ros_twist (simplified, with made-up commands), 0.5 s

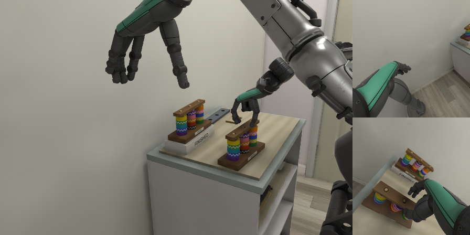R 441 -101 142, 3 1 -100, 99 -12 2, 38, tips 15 20 124, 24 74 125, 6 73 126, -10 40 60, -22 40 55. L 405 437 422, 0 0 -100, -100 0 0, 96, tips 15 12 123, 21 -106 124, 4 -106 125, -13 -107 122, -28 -104 102. Base. Camera 105 811 532, 53 -77 -36, -83 -55 -5

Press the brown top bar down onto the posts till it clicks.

right_twist: {linear: {x: 0.001, y: 0.001, z: 0.007}, angular: {x: 0.00, y: 0.03, z: 0.00}}
right_gripper: {position: 0.035}
right_thumb: {thumb_x: 0.000, thumb_y: 0.006, thumb_z: 0.000}
right_index: {index_x: 0.000, index_y: -0.007, index_z: 0.000}
right_middle: {middle_x: 0.000, middle_y: -0.006, middle_z: 0.000}
right_ring: {ring_x: 0.000, ring_y: 0.000, ring_z: 0.009}
right_little: {little_x: 0.001, little_y: -0.002, little_z: 0.006}
left_twist: {linear: {x: 0.000, y: 0.000, z: 0.000}, angular: {x: 0.00, y: 0.00, z: 0.00}}
left_gripper: {position: 0.096}
left_thumb: {thumb_x: 0.000, thumb_y: 0.000, thumb_z: 0.000}
left_index: {index_x: 0.000, index_y: 0.000, index_z: 0.000}
left_middle: {middle_x: 0.000, middle_y: 0.000, middle_z: 0.000}
left_ring: {ring_x: 0.000, ring_y: 0.000, ring_z: 0.000}
left_little: {little_x: 0.000, little_y: 0.000, little_z: 0.000}
cmd_vel: {linear: {x: 0.000, y: 0.000}, angular: {z: 0.000}}
